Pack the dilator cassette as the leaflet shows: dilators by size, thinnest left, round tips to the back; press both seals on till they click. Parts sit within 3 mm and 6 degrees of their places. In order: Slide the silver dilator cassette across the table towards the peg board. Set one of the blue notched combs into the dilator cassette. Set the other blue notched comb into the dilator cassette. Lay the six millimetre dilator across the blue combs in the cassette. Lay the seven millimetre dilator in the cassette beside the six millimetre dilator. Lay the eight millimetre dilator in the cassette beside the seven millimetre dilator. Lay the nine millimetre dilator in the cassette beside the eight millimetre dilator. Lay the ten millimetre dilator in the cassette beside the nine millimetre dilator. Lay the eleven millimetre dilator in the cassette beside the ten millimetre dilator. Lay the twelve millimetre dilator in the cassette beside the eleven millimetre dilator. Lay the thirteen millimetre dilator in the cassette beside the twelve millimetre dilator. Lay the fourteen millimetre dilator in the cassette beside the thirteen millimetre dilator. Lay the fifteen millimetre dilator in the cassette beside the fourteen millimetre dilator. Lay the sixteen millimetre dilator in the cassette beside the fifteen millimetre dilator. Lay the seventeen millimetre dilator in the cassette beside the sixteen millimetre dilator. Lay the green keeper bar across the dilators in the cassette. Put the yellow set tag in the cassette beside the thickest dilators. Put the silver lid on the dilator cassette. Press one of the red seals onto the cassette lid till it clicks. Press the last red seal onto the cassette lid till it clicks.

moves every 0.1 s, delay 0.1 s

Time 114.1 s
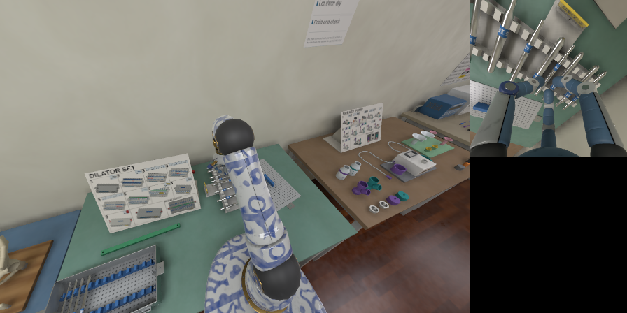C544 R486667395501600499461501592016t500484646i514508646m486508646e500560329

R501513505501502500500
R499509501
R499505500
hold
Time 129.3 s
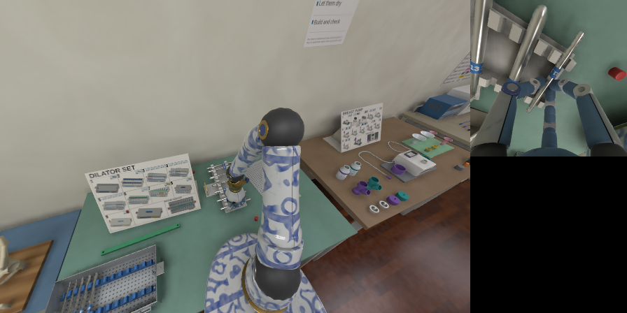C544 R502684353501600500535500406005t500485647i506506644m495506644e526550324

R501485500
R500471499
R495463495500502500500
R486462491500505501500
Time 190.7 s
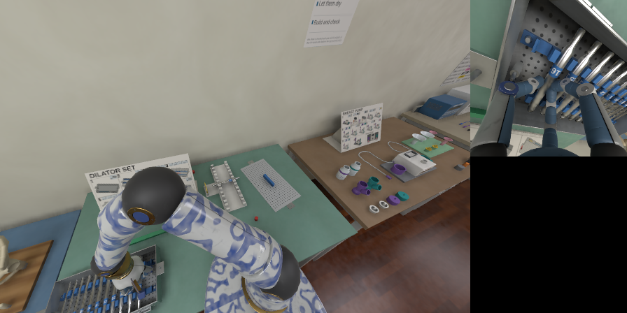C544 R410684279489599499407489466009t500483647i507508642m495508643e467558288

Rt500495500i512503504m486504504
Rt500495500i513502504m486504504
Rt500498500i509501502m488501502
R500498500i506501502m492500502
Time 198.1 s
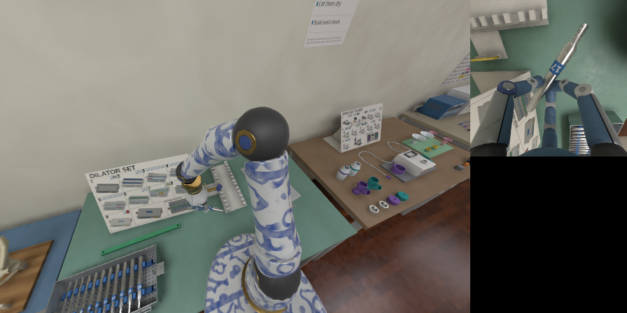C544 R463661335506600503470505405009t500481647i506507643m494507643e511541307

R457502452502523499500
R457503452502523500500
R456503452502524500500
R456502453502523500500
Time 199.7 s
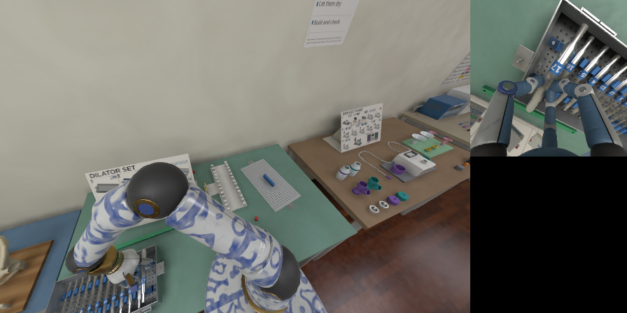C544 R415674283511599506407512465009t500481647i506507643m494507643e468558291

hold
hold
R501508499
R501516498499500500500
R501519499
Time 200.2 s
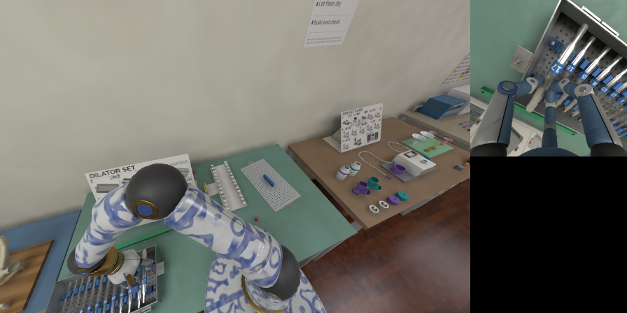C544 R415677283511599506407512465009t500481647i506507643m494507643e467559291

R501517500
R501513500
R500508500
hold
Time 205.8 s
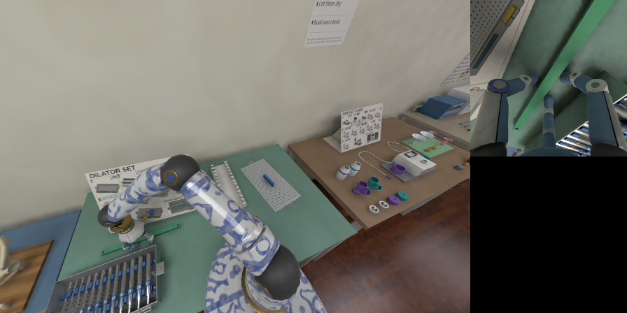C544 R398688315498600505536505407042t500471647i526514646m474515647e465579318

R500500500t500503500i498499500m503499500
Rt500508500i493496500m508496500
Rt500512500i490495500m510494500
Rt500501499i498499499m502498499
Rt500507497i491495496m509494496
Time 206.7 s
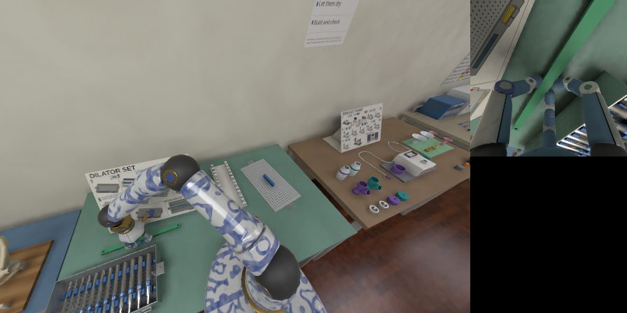C544 R398688315498600505536505407016t500480645i511509643m490509643e465579318

Rt500516493i494491496m506490495
Ri495491496
R500497500
R500486499
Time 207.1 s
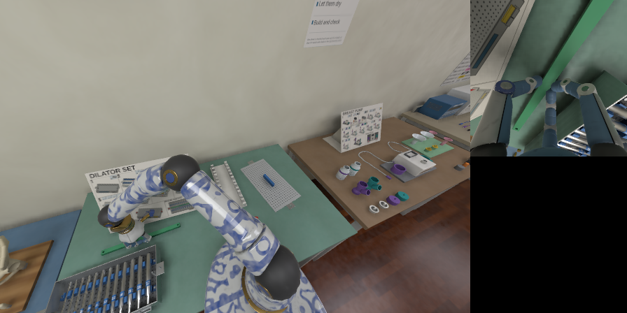C544 R398688315498600505536505407012t500480646i507509642m493509642e465579318

R499473497i495490495m505489495
R497467489
R494469479500501500500t500516492i496489495
R489472466
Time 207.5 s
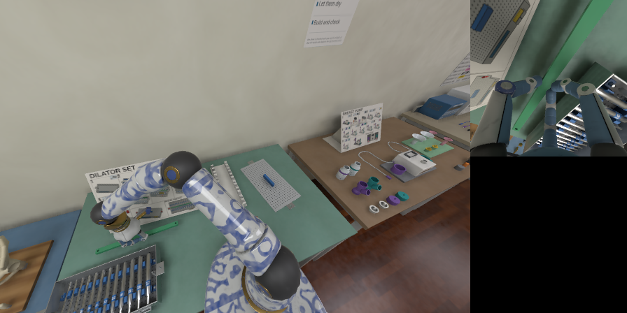C544 R397679312498600505536505407012t500480646i507509642m493509642e467574316

R487476454501501499500m504488495
R487482446
R488489443501499500500i497488495
R490494444
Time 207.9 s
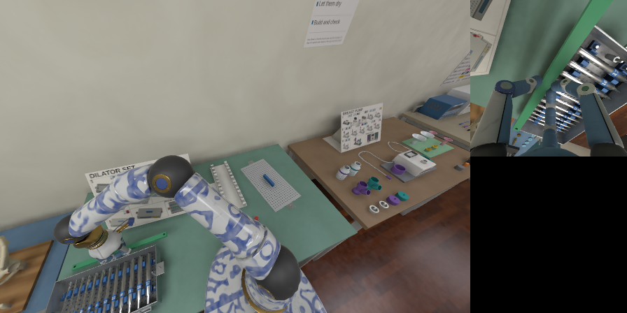C544 R392668294498600506535506406012t500480646i507509642m493509642e464570306

R492498446
R495503456i497488496m503487496
R497507468
R499510482
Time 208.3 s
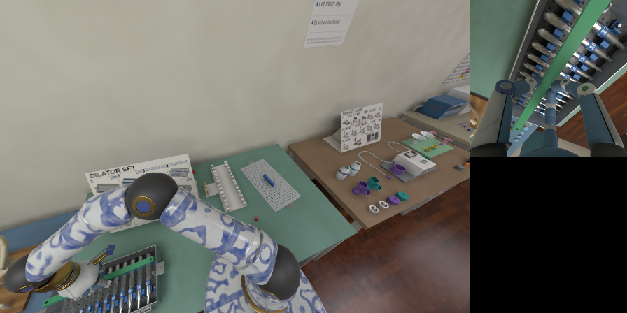C544 R388668273498600507536507407012t500480646i508508642m493508642e458571295

R499511492
R500508498
R500505501i498489496m502488495
hold
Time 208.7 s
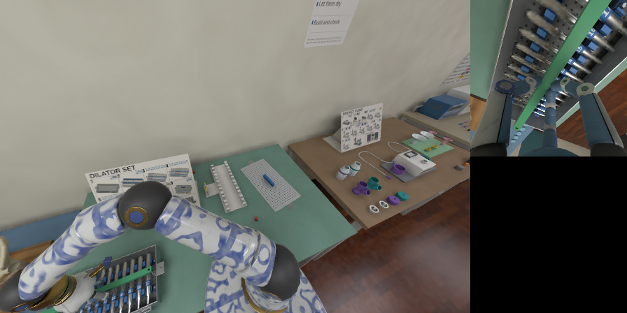C544 R388672267498600506536507407012t500479646i508508642m493508642e456574292

hold
Ri499488496m501487496
hold
hold
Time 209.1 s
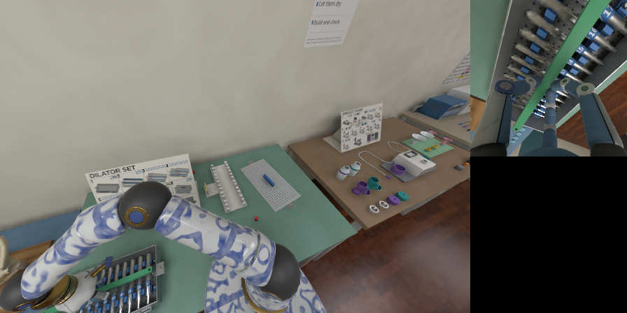C544 R387672268498600506536507407012t500479646i508508642m493508642e456574292

hold
hold
R501501500t500518491i500488496m500487496
R501503500499501499500
R500505500
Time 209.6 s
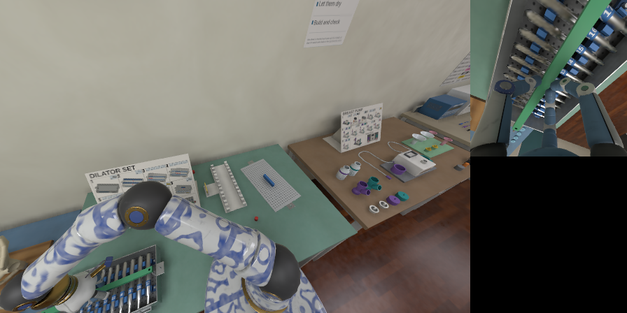C544 R388673268498600506536507407012t500479646i508507642m493507642e456574292

R500505500i501488497
R500504500
R500504500
R500505500
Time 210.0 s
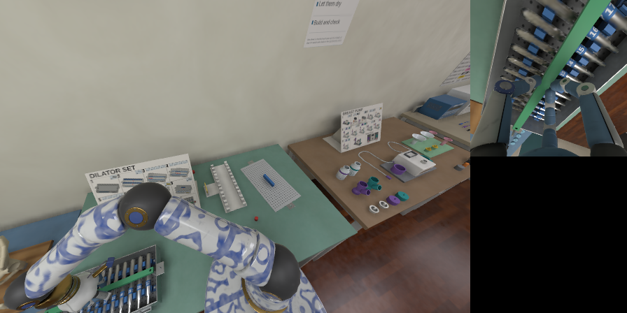C544 R388675268499600505535506406012t500479646i508507642m493507642e455576292

R500505500
R501505500
R501505500
R500505500
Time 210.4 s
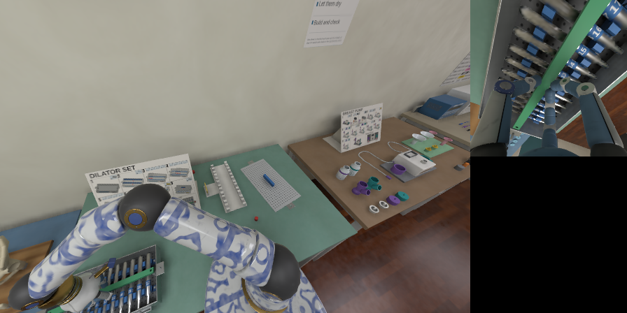C544 R388677268499600505535506406012t500479646i508507642m493507642e454577292

R500499500m499488497
hold
hold
R501500500
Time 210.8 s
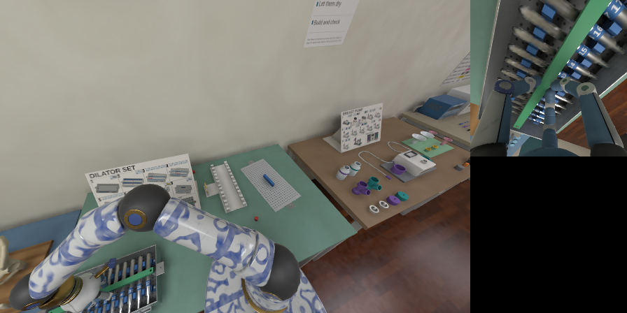C544 R388677268499600506535506406012t500479646i508507642m493507642e454577292

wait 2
R501500501
R500501502
hold
R500501500
hold
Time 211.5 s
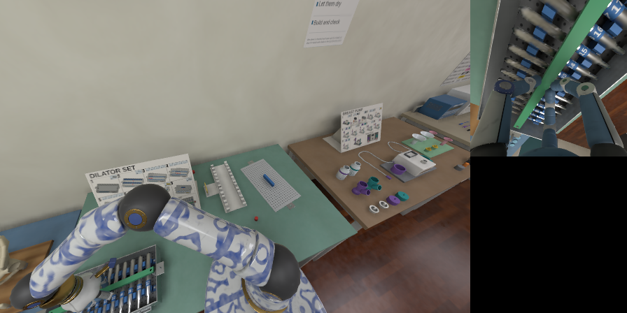C544 R387678268498600505535506406012t500479646i508507642m493507642e454577292

R501501499
hold
R502500499
R502500500
R502501501t500519490i502489498
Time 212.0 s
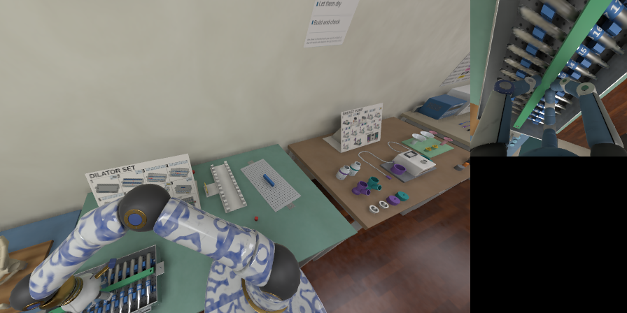C544 R388678267498600506535506406012t500479646i508507642m492507642e454577292

R502500502
R501500502
R500499502
hold
hold
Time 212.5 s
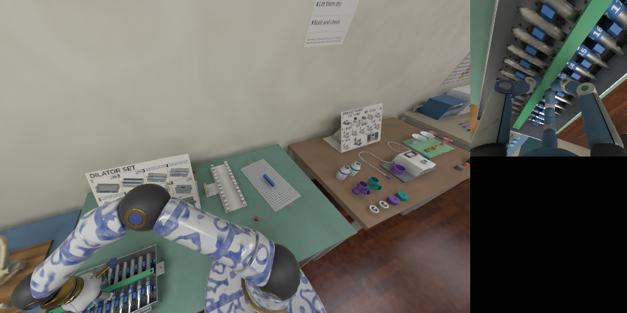C544 R388678268499600505535505406012t500479646i508508642m492508643e454577293

R501499501
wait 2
R501500501
R501502501
R501503501
R501503501
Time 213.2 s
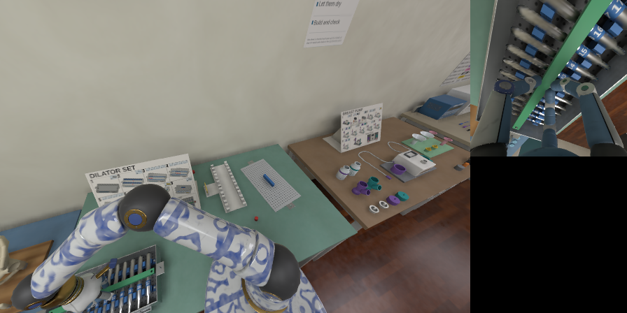C544 R388678268499600505535506406012t500479646i508507642m492508643e454577292

R500502501
hold
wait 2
R501500501t500510496i500496499m501496499
Rt500499500i500499500m501500500
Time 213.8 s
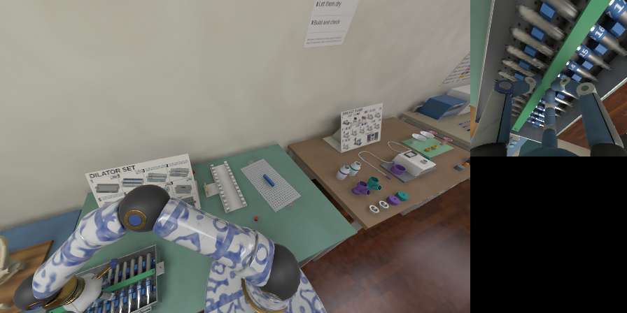C544 R388679268499600505535506406013t500479646i508507643m492508643e454578292

Ri501500500m499500500
R500500500t500498500i502500500m498500500
Rt500498500i503501500m497500500
Rt500498500i504501500m496501500
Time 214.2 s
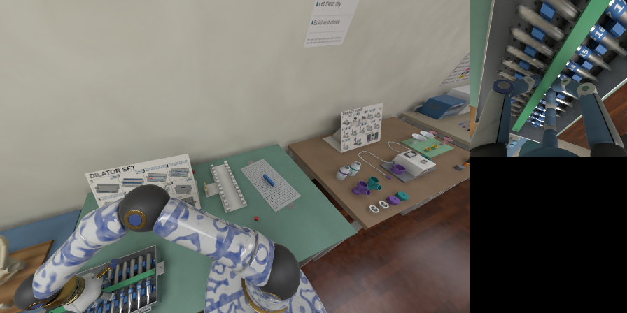C544 R388679268498600505535506406016t500477646i509509643m492509643e454577292

Ri504501500
Rm497500500
Rt500501499m498500500
Rm499500500
Rt500501500i500499500
Rm500499500
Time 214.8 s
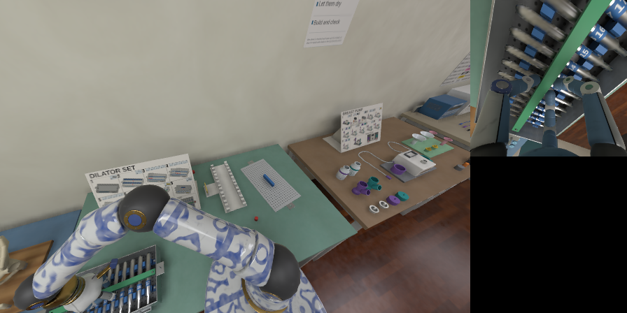C544 R388679268498600505535506406021t500476646i513510643m488510643e454578292

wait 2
R500489500
R500478500
R501477500i503501501m497502501
R501483501t500499501i506502503m494502503
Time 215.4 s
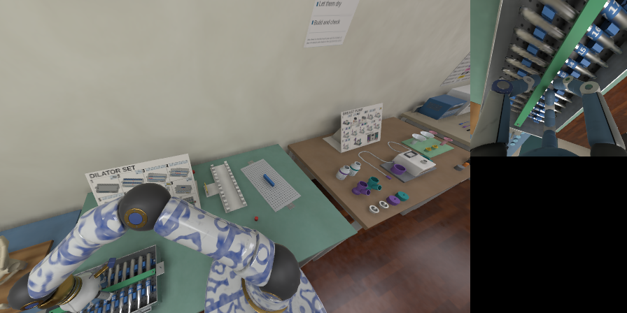C544 R388675268498600505535506406020t500476646i513509643m488510643e455575292

R500489500500500499500i507503503m492503503
R500493500i506502503m493502503
Rt500499500i504502502
Ri503501501
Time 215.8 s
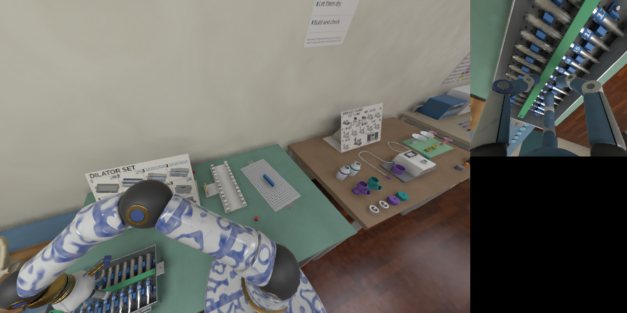C544 R388670268499600505535505406030t500475647i519512645m481512646e456573292

hold
Rm499500500
Ri501500500m498500500
Rt500492503i508504503m492504503
Rt500474505i523513505m477513505
Rt500455503i539522503m461523503
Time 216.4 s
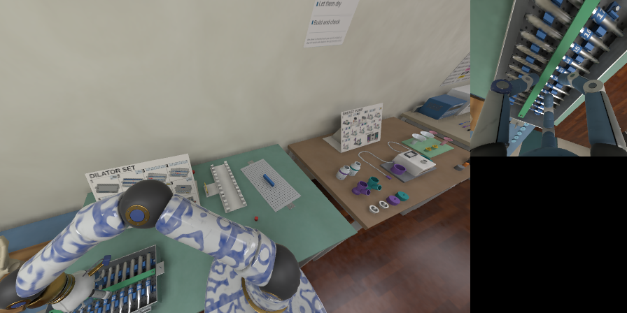C544 R388670268499600505535505406042t500471648i525514648m475514648e456573292

Rt500456499i542524498m458524498
Rt500467495i530517495m470518495
Ri516509495
hold
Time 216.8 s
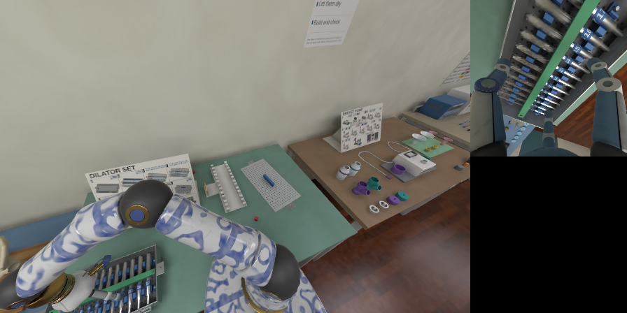C544 R388670268499600505535505406139t500422648i567539648m433539648e456573292

hold
hold
hold
Re501494491
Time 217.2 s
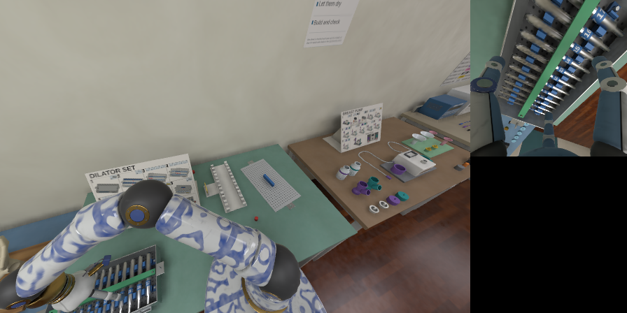C544 R388670268499600505535505406142t500418647i571541647m430541647e456573292

Re502489481
R500500499e503488476
Re502490475
Re502492475
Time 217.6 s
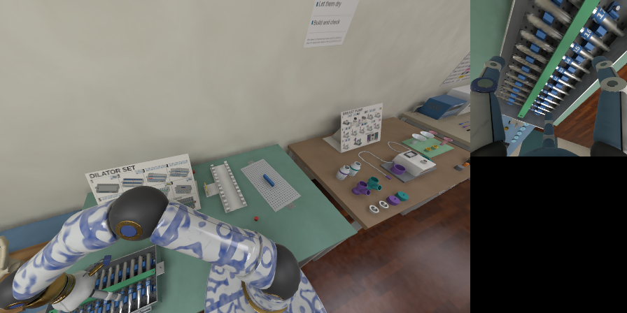C544 R388670268499600505535505406142t500418647i571541647m430541647e457570286

Re502493475
Re502495479
hold
R501500501
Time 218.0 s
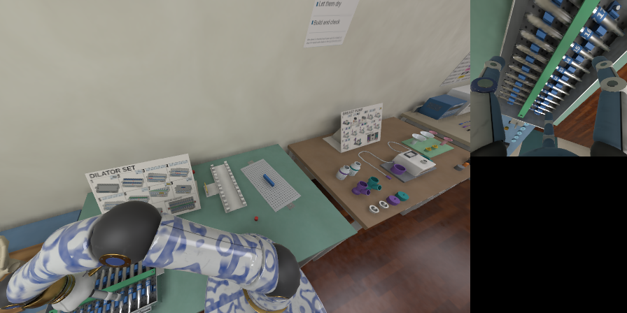C544 R388669268499600505535505406142t500418647i571541647m430541647e458567276

hold
R500500500
Rt500501500i499500500
R503497502500501500500t500506500i495497500m505497500
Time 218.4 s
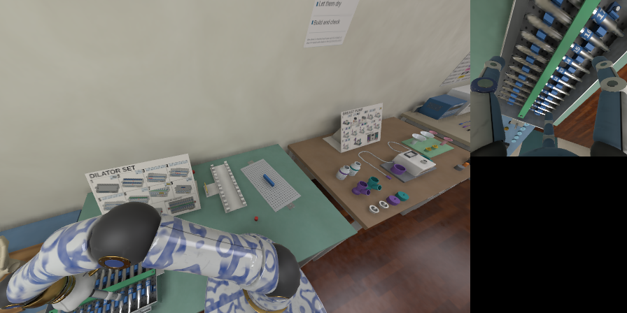C544 R388669268499600505535505406142t500418647i571541647m430541647e458567276

R507491506500503500500t500512500i490494500m510494500
R516489513500508501500t500511500i490494500
R525490521499513501500t500509499i491495499m509495499
R533493528499516501500t500506500i490495500m509495500
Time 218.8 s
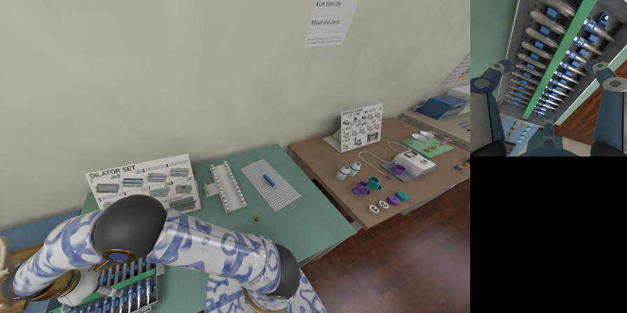C544 R393666271498600505527505404124t500430647i561535647m439535647e461563277

R537495532499518501500t500505500i490495500m509494500
R539496533499519501500t500505500i489494500m510494500
R539497533498520501500t500507500i490494500m509494500
R539497534498520501500t500508500i490494500m510494500
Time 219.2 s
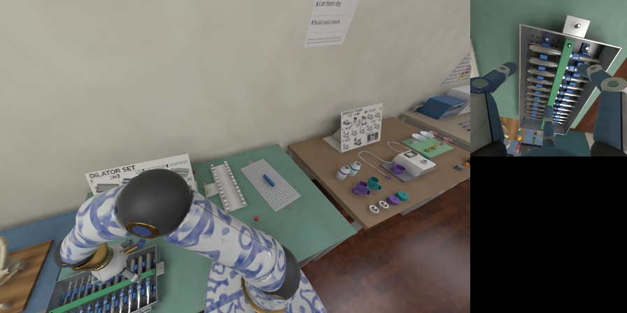C544 R408664285496600504500504400102t500437647i549529647m450529647e472552281

R539497534499519501500t500508500i490494499m510494500e525483505
R539497533499519501500t500508500i490494495m510494497e524485504
R538497533498519501500t500508500i490494492m510494493e524487506
R539497534498519500500t500509500i489494488m510494489
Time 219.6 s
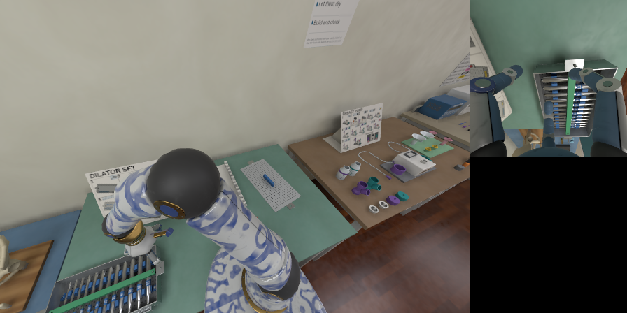C544 R425663299494600502471501404077t500447647i537521644m462522646e484545285

R539497533498519500500t500509499i490494490m511494488
R539497532498519500500t500511493i490494493m510495492
R539497534498519500500t500512489i491495497m509495496
R538497534498519500500t500512487i491495499m508495499
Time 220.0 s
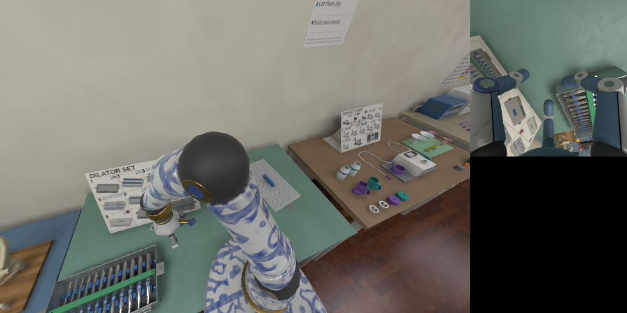C544 R442662313493600501446497416050t500459643i525514633m474515633e494540288

R538497534498519501500t500511492i496497500m509494500
R537497535498519501500t500509496i496497500m505497500
R536497537498519500500t500507499i496498500m505498500
R534498539498519500500t500506499
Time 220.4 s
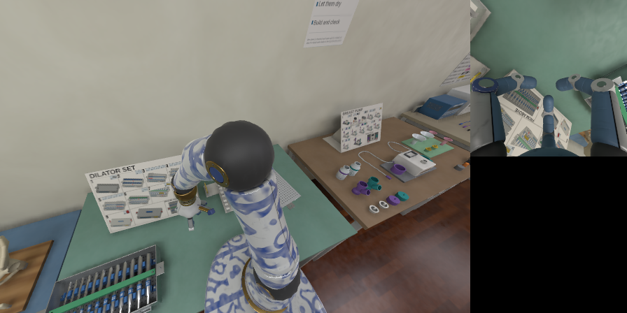C544 R458661327491600499424493435029t500472633i518510633m483510633e502538291

R531498541498518500500t500505500
R527498543498517500500t500507500
R522499546497516501500
R514501548498514501500t500500499i499499500m501499499
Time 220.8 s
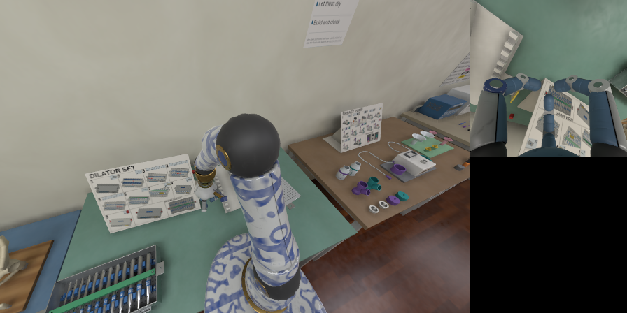C544 R470660345490599498410490457021t500480633i515509632m485509633e505539297

R506502549498511501500t500501498i496497497m504497497e489515527
R494503548498507501500t500502500i501500500m500499500
R484505545t500503500i498499499m502498499
R478509539500499501500t500504499i496498498m504498498
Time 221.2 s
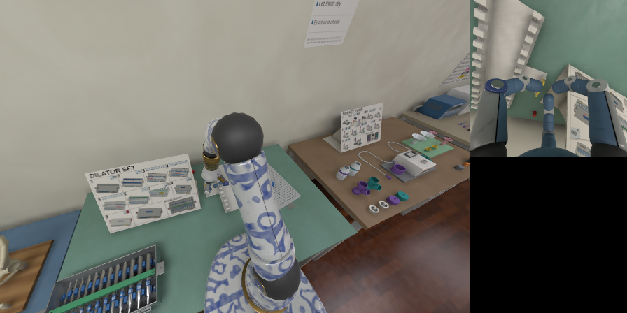C544 R471661366488599495405487471017t500482632i514508631m487508632e502545310

R475514530501497502500t500500501i501501501m498501501
R479516520501496502500
R486516511
R492514505i502501501
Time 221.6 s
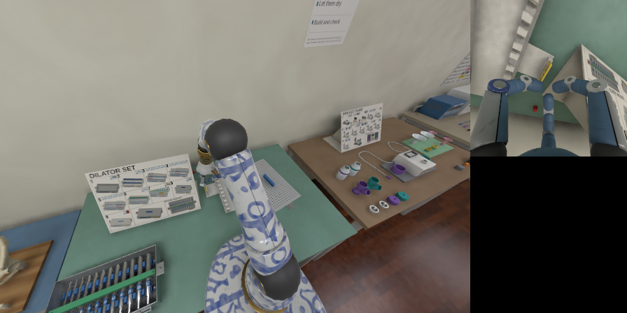C544 R463667377487599494407486467017t500483633i514508632m486508632e496554321

R496511502501499501500
R499507500
R500505500
hold
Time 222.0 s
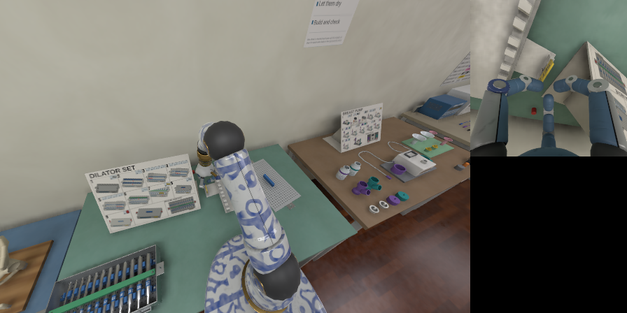C544 R461671378486599495407485466019t500482633i515509632m485508633e494558324

hold
hold
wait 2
R499510499
R499520498500500501500
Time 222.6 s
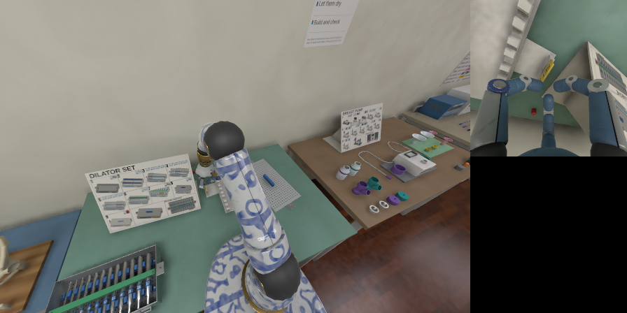C544 R461672378486599495407485466019t500482633i515509632m485508633e494558324

R499523499
R500519500
R501513500
R500507500
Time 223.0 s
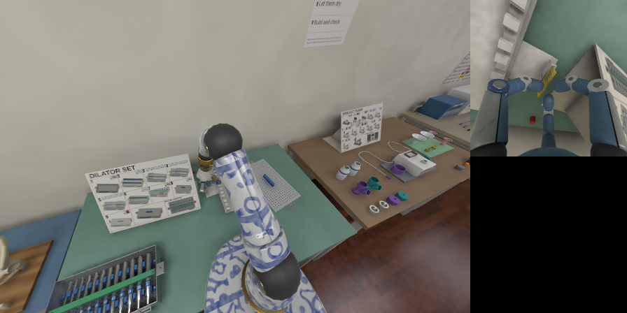C544 R461680378486599495407485465019t500482633i515509632m485508633e493562328

R500503499
hold
R500500500
Rt500503500i498499500m503499500
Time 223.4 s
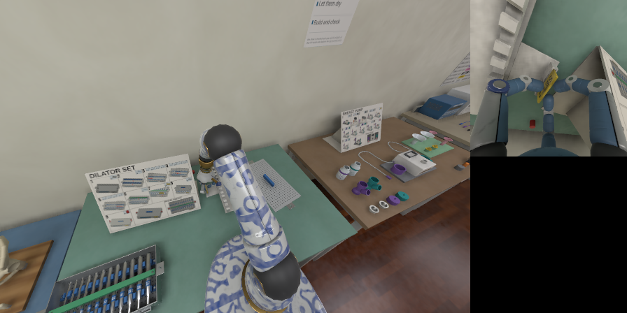C544 R461682378486599495407485465019t500482633i515509632m485508633e493563328

Rt500506500i496498500m505498500
hold
Rt500505500i496498500m505497500
Rt500505500i496497500m504497500
Rt500500499i496497500m502498500
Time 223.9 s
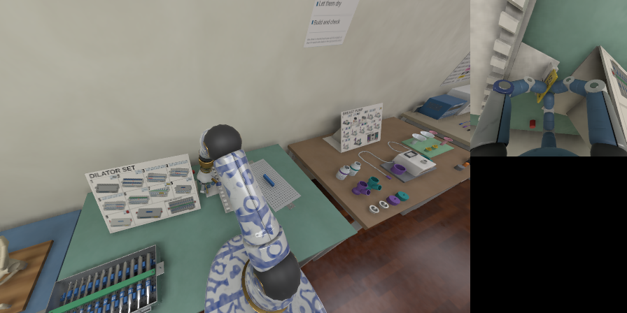C544 R461682378486599495407485465009t500488633i511507632m489507633e493563328

Rt500499499i496497500m499500499
Ri495497499m499500499
Rt500502499i499499499m502499499
Rt500506497i496497496m507496496
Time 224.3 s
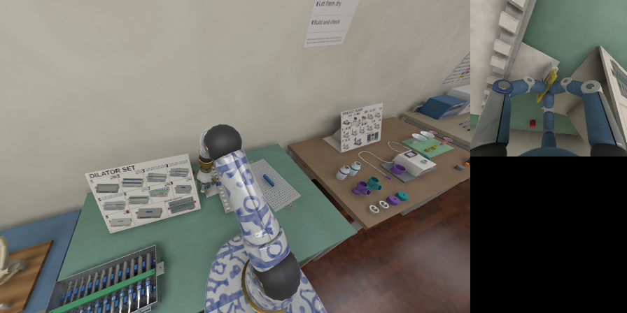C544 R461682378486599495407485466006t500487633i508505633m490506633e493563328

Rt500509494i492494492m511493492
Rt500510493i489493490m512492490
hold
hold
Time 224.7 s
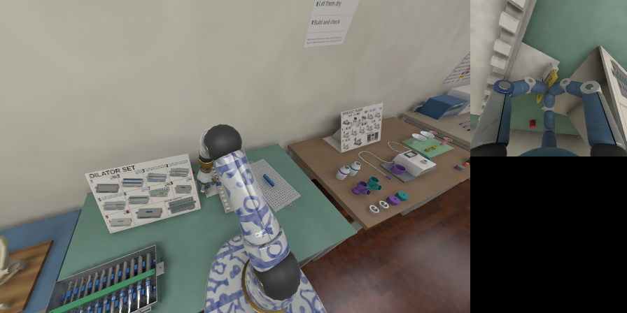C544 R461682378486599495407485466002t500489632i506505632m494505631e493563328

R500486500
R501472498500501500500
R505466492499506499500m510493492
R510469485499512498500
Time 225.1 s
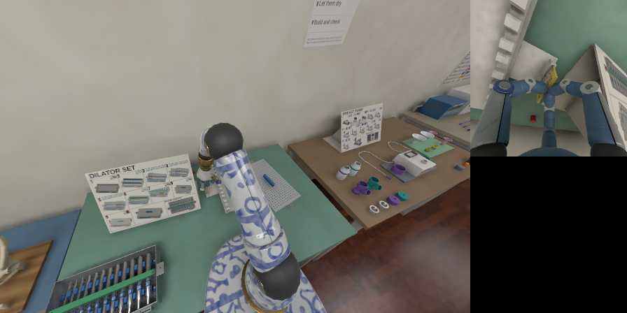C544 R461676377485599495407485466001t500489632i506505631m494505631e494560326

R514479472498520497500e502475469
R515490457498527496500
R508496445498530495500
R499498438499529495500
